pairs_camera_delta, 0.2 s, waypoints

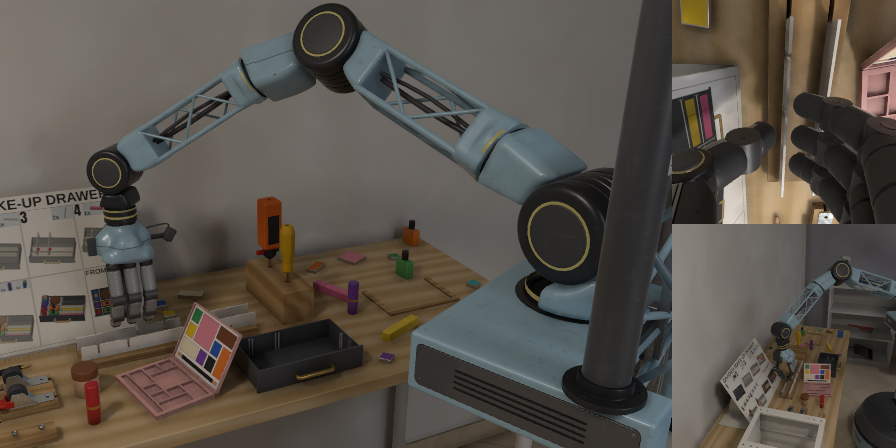R -395 164 1512, 1 96 28, 47 24 -85, 12, tips 0 -19 176, 30 16 178, 0 16 178, -30 16 178. Base. Camera 782, 3 -93 -36

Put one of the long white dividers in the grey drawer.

position x=+6 y=+18 z=+5 grip=-8 thumb thumb_x=+0 thumb_y=+5 thumb_z=+0 index index_x=+0 index_y=-4 index_z=+0 middle middle_x=+0 middle_y=-4 middle_z=+0 ring ring_x=+0 ring_y=-4 ring_z=+0 | base forward=+0 left=+0 turn_left=+0.0
